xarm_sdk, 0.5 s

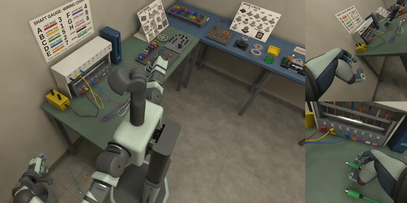R 421 -457 892, 21 54 -82, 93 -38 -1, 2, tips 14 28 90, 19 47 92, 6 36 54, -8 34 49. L 392 301 1101, 5 -41 -91, -66 67 -33, 14, tips 14 -21 90, 14 -58 92, 5 -37 62, -8 -34 56. Base. Camera -157 462 2106, 19 -59 -79, -91 -40 8
right.set_servo_cartesian([421.2, -457.0, 892.3, -179.2, -35.1, 67.3])
right.set_gripper_position(19)
right.move_thumb(13.7, 27.6, 89.9)
right.move_index(18.7, 47.5, 91.6)
right.move_middle(5.5, 36.5, 54.2)
right.move_ring(-8.0, 33.8, 49.4)
left.set_servo_cartesian([392.0, 300.7, 1100.6, -160.0, -13.9, -140.2])
left.set_gripper_position(145)
left.move_thumb(14.2, -21.1, 90.3)
left.move_index(14.1, -58.1, 91.6)
left.move_middle(4.6, -36.7, 62.3)
left.move_ring(-8.2, -33.6, 55.6)
base.move(0.0, 0.0, 0.0)

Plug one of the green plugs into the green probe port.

right.set_servo_cartesian([427.4, -451.9, 908.9, -168.9, -35.0, 49.4])
right.set_gripper_position(0)
right.move_thumb(16.7, 42.6, 81.9)
right.move_index(18.7, 33.5, 82.6)
right.move_middle(5.5, 37.5, 53.0)
right.move_ring(-8.0, 34.8, 47.4)
left.set_servo_cartesian([392.0, 301.2, 1100.4, -159.9, -14.0, -140.2])
left.set_gripper_position(140)
left.move_thumb(14.3, -21.0, 90.3)
left.move_index(13.9, -58.0, 91.2)
left.move_middle(4.6, -36.9, 62.5)
left.move_ring(-8.2, -33.3, 55.6)
base.move(0.1, -0.1, 0.0)
